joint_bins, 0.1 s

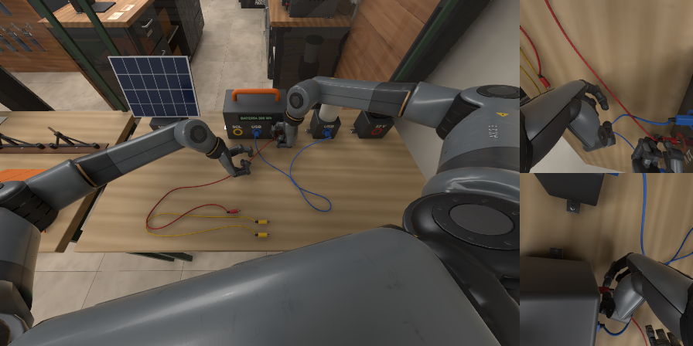R joints 60 71 -72 94 -86 64 -12, 559 -187 40, 48 56 -67, -53 -42 -73, 0, tips 17 33 108, 25 55 109, 6 45 64, -14 43 57. L joints 56 47 -70 95 -78 55 -22, 466 -78 60, 13 -93 -33, 41 -25 88, 11, tips 17 -27 108, 26 -66 109, 6 -44 75, -13 -40 67. Torso joints 657. Base. Head -14 58. Camera 117 -17 547, 51 -13 -85, -24 -97 0

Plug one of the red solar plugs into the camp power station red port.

128 127 128 126 128 128 127 0 128 128 128 128 128 128 128 128 128 128 128 128 128 128 128 128 128 128 128 28 128 128 128 128 128 128 128 128 128 128 128 128 128 128 128 128 128 128
